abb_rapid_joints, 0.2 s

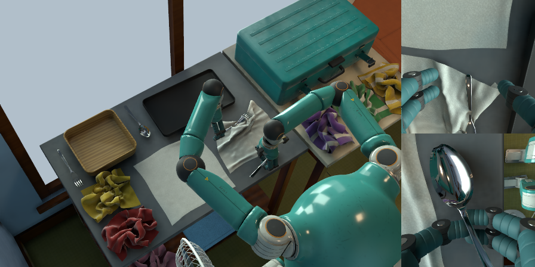R joints 107 42 -72 115 85 -91 -83, 404 -11 791, 0 1 -100, -100 2 0, 0, tips 0 -5 127, 12 3 129, -12 3 129. L joints 114 46 -67 73 -89 98 51, 601 106 867, -4 0 -100, 100 -1 -4, 70, tips 0 44 146, 12 -43 147, -12 -43 147. Torso joints 354. Base. Camera -211 707 2466, 43 -29 -85, -53 -85 2
T_ROB_R: MoveAbsJ [106.9,41.9,-71.6,115.2,84.6,-91.2,-82.6], vmax, fine, tool0;
T_ROB_R: g_MoveTo 0.0;
T_ROB_R: Set_thumb [0.0,-4.7,127.3];
T_ROB_R: Set_index [11.5,3.3,129.4];
T_ROB_R: Set_middle [-11.5,3.3,129.3];
T_ROB_L: MoveAbsJ [113.9,45.7,-67.3,72.5,-88.6,98.4,51.5], vmax, fine, tool0;
T_ROB_L: g_MoveTo 69.9;
T_ROB_L: Set_thumb [0.0,44.3,145.6];
T_ROB_L: Set_index [11.5,-42.9,146.7];
T_ROB_L: Set_middle [-11.5,-42.5,146.7];
Set_torso [354.1];
Set_base [0.0,0.0,0.0];

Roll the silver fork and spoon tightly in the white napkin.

T_ROB_R: MoveAbsJ [108.6,42.6,-69.9,113.9,87.1,-92.6,-84.1], vmax, fine, tool0;
T_ROB_R: Set_thumb [0.0,-1.7,125.3];
T_ROB_R: Set_index [11.5,-0.7,127.2];
T_ROB_R: Set_middle [-11.5,0.6,127.9];
T_ROB_L: g_MoveTo 70.0;
T_ROB_L: Set_thumb [0.0,44.0,145.6];
T_ROB_L: Set_index [11.5,-43.2,146.7];
T_ROB_L: Set_middle [-11.5,-42.9,146.7];
Set_base [0.1,0.0,0.0];
